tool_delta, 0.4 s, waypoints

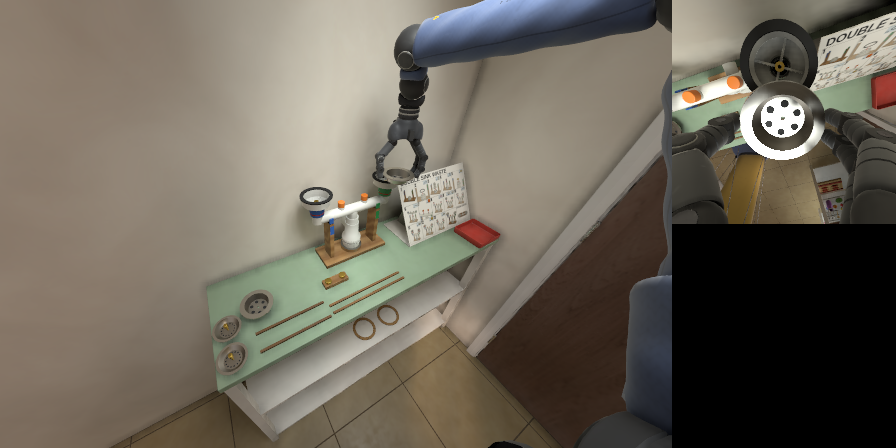R 219 346 734, 1 100 0, 99 -1 14, 106, tips 0 -67 177, 15 61 178, -15 62 178. Base. Head -8 38. Camera 718, 0 62 78, 100 0 0

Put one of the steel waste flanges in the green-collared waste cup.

R515490506500501500486t500509500i500494500m500492500 B500500500 E501500
